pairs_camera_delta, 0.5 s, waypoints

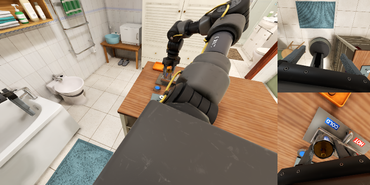R 222 -148 776, 0 70 72, 93 -26 26, 60. L -354 93 270, 0 70 72, 52 -61 60, 110. Base. Head -59 46. Camera 543, 0 -70 -72

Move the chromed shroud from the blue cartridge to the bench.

R: position x=+0 y=-21 z=-23 rotation rx=+0.1 ry=+0.0 rz=+0.0 grip=-11 | L: position x=+0 y=+0 z=+0 | base forward=+0 left=+0 turn_left=+0.0
